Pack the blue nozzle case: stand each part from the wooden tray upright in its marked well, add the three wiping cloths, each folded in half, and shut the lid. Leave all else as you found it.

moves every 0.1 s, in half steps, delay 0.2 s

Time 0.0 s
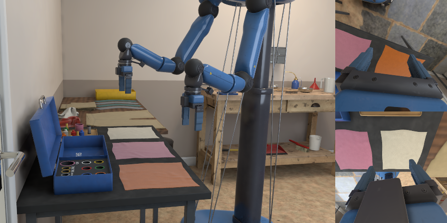C511 R448559686500600500459500591094e514525723 L526579584500600500541500409094e585537636

hold
L500500500500502500500
L500500502500506500500
L502498502500512500500
L505498503500518500500
L505498503500526500500
L503498504500530500500
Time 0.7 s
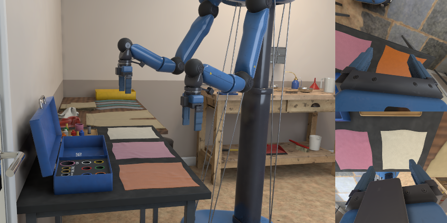C511 R448559686500600500459500591094e514525723 L526579584500600500536500407094e585537636

L503496504500532500500
L505498505500534500500
L505498505500534500500
L505498505500534500500
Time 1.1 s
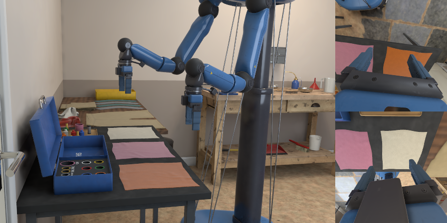C511 R448559686500600500459500591094e514525723 L527579585500600500515500401094e586537636

L505496505500534500500
L503498504500532500500
L503498504500532500500
L505498505500534500500
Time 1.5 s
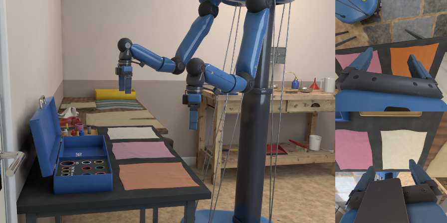C511 R448559686500600500459500591094e514525723 L528578586500600500488500401094e587537637

L505498505500534500500
L505498503500532500500
L505496503500532500500
L505496505500534500500
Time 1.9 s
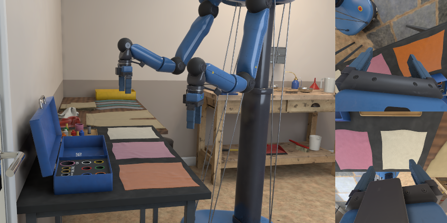C511 R448559686500600500459500591094e514525723 L529578587500600500463500407094e588538638

L503498506500534500500
L503498504500532500500
L505498503500532500500
L505498505500534500500
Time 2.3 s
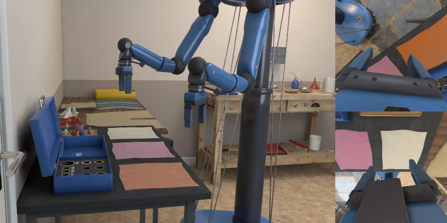C511 R448559686500600500459500591094e514525723 L530578588500600500441500420094e588538639

L505498505500532500500
L505498505500532500500
L505498503500528500500
L503498504500524500500
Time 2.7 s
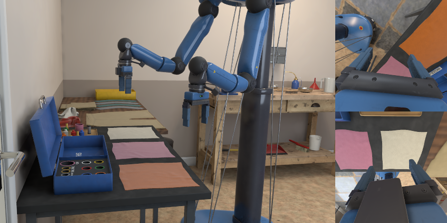C511 R448559686500600500459500591094e514525723 L531577589500600500422500437094e589538640

L502498502500520500500
L502498502500516500500
L502498502500510500500
L500498502500506500500
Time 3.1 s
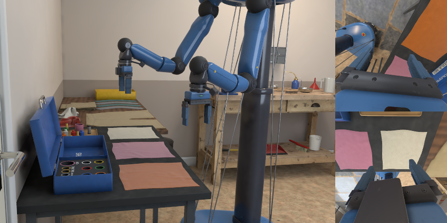C511 R448559686500600500459500591094e514525723 L531577589500600500412500453094e590538640

L500500500500504500500
L500500500
hold
hold
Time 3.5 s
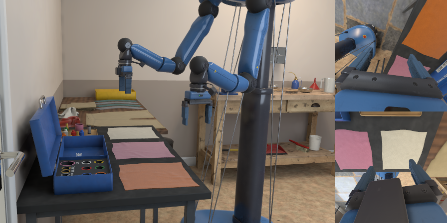C511 R448559686500600500459500591094e514525723 L532577590500600500409500459094e590538640

hold
B502501502
B505503505
B509506508
B512508511
B515510514
